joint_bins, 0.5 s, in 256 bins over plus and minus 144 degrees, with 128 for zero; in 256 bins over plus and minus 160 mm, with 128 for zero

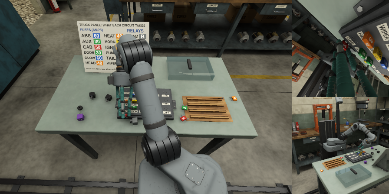R joints -55 33 44 84 -25 118 -112, 338 287 62, -71 -1 -70, 70 0 -71, 34. Torso joints 621. Base. Head 2 54. Camera 13 171 646, 59 2 -81, 3 -100 0

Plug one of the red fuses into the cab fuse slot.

134 121 128 120 123 138 126 50 128 128 128 128 128 128
